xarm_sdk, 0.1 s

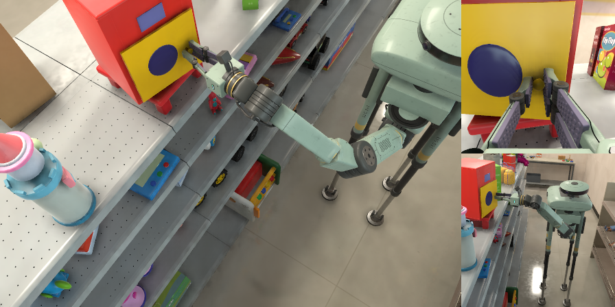R 611 -537 404, -17 -99 0, -99 17 0, 16. Camera 1086 -26 1102, -36 -33 -88, -56 82 -8
arm.set_servo_cartesian([611.0, -536.7, 404.2, -68.8, -89.9, 149.2])
arm.set_gripper_position(110)

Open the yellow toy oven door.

arm.set_servo_cartesian([619.1, -523.9, 403.2, -80.4, -89.9, 157.7])
arm.set_gripper_position(94)
